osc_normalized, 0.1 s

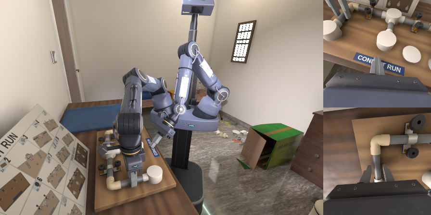R 667 -133 45, -1 0 -100, -82 -58 0, 33. L 442 -123 35, 50 -47 -73, -67 -74 1, 0. Base. Camera 1032 40 478, -91 -19 -36, -22 97 4

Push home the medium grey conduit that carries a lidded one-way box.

[-0.001, 0.000, -0.010, 0.000, 0.000, 0.000, 0.40, 0.000, 0.000, 0.000, 0.000, 0.000, 0.000, 1.00, 0.000, 0.000, 0.000]
